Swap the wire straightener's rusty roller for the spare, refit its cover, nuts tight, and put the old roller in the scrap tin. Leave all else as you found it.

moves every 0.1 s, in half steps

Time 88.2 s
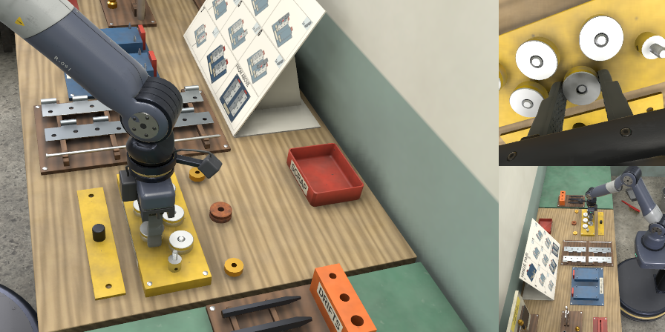C540 R481679412500600500529500404037e421562423

R498508500
hold
hold
hold
R498498500
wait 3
R500500500500500500510
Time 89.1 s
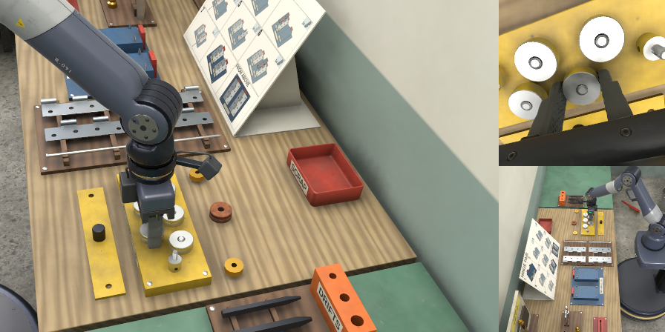C540 R481679412500600500529500404037e421563423

hold
R498498500
hold
R498492500500498500493
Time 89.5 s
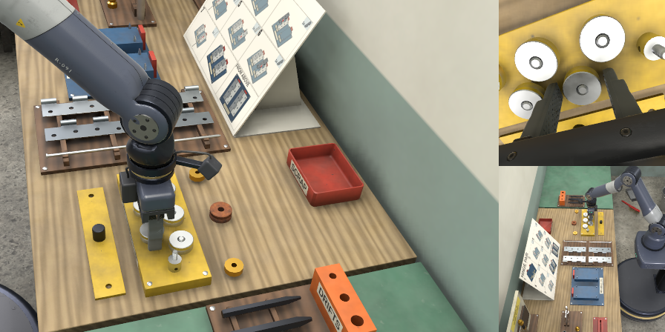C540 R481679412500600500529500404047e421563423

R500474500500494500500
R492452499500490500500
R467434500500484500500
R440436503500478500500
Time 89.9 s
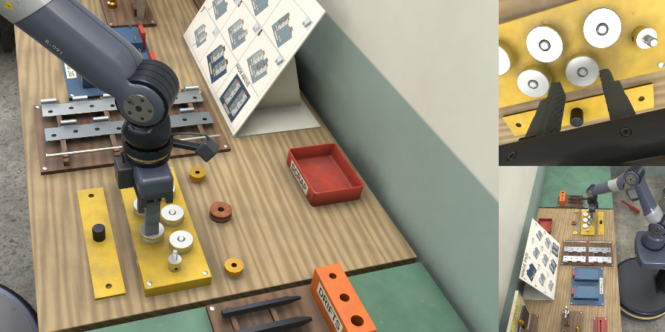C540 R478670412500600500536500407040e414557423

R414468505500474500500
R407506504500474500500
R436534503500476500500
R468540502500478500500
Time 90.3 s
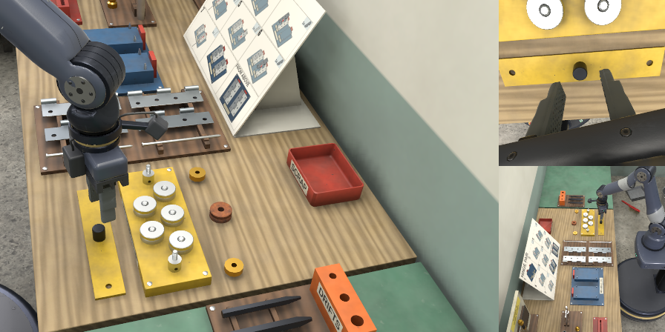C540 R462669413501600500553499415040e404550425

R488526500
hold
hold
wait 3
R500500498
